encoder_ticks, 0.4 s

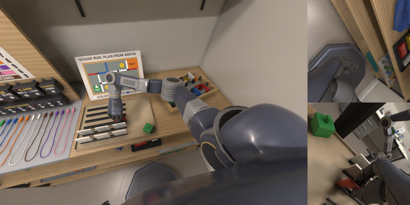R joints 3 72 -79 47 106 -98 -127, 466 29 917, 4 20 -98, -98 22 0, 3, tips 15 37 126, 24 55 127, 7 55 126, -10 41 66, -21 39 59. L joints 1 -24 61 66 53 -98 -2, 98 251 686, 6 -99 -14, -40 -15 90, 96, tips 15 12 123, 21 -106 124, 4 -106 125, -13 -107 122, -28 -104 102. Torso joints 613. Base. Head -25 52. Camera 100 -31 1466, 55 -26 -79, -42 -91 0
2078,2870,1153,2578,3256,928,602,3,15,37,126,24,55,127,7,55,126,-10,41,66,-21,39,59,2065,1774,2742,2796,2655,937,2030,96,15,12,123,21,-106,124,4,-106,125,-13,-107,122,-28,-104,102,613,0,0,2048,1765,2643

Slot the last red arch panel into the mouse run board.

2084,2892,1136,2590,3284,928,613,0,15,41,124,24,54,125,7,55,125,-10,41,65,-21,39,59,2065,1773,2742,2797,2656,936,2030,96,15,12,123,21,-106,124,4,-106,125,-13,-107,122,-28,-104,102,612,0,0,2048,1765,2643
